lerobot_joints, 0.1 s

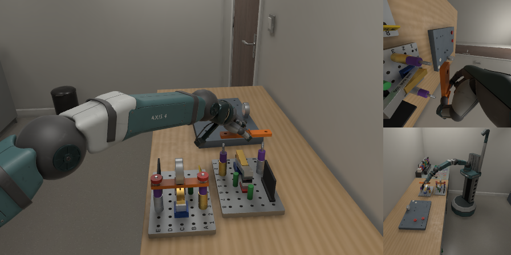R joints -8 65 39 18 -63, 915 100 164, 61 -45 -65, 59 81 -1, 13, tips 17 27 107, 18 65 108, 6 45 63. Torso joints 620. Base. Camera 297 -394 596, 56 69 -46, 77 -64 -2
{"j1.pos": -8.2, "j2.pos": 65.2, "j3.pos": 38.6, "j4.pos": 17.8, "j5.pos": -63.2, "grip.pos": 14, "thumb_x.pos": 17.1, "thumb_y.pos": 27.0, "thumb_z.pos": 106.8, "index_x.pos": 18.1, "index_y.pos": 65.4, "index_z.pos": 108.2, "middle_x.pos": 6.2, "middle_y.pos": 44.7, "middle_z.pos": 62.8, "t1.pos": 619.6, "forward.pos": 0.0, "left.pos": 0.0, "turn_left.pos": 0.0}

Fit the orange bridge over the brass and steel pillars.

{"j1.pos": -8.7, "j2.pos": 68.6, "j3.pos": 34.8, "j4.pos": 18.1, "j5.pos": -63.1, "grip.pos": 0, "thumb_x.pos": 16.6, "thumb_y.pos": 34.9, "thumb_z.pos": 102.8, "index_x.pos": 19.8, "index_y.pos": 54.5, "index_z.pos": 102.5, "middle_x.pos": 6.2, "middle_y.pos": 44.8, "middle_z.pos": 62.8, "t1.pos": 619.6, "forward.pos": 0.0, "left.pos": 0.0, "turn_left.pos": 0.0}
